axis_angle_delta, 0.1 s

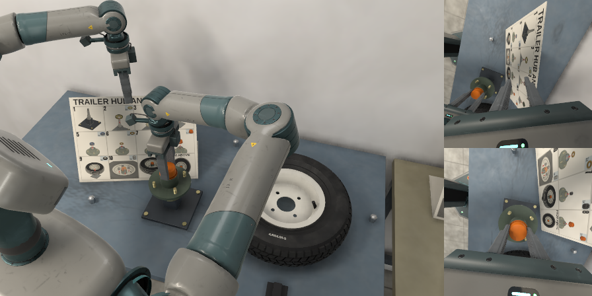R 535 112 185, -1 0 -100, 97 25 -1, 45. L 637 318 322, -1 0 -100, 73 68 0, 37. Base. Camera -66 -404 1086, 61 33 -72, 49 -87 1

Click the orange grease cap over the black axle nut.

right position: 0.1 0.0 -0.9; rotation: 0.57 -0.82 -0.05 0.1; gripper: 3.6
left position: 0.0 0.0 0.0
base: 0.0 0.0 0.0
